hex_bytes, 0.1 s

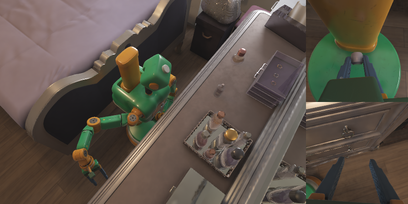R -299 1084 69, 25 86 -44, -86 0 -50, 54. L -50 1494 597, -54 79 28, 45 0 89, 24. Camera 1818, -1 89 45, 100 1 0

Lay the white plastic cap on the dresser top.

800800800800800800531800800800800800800FFF
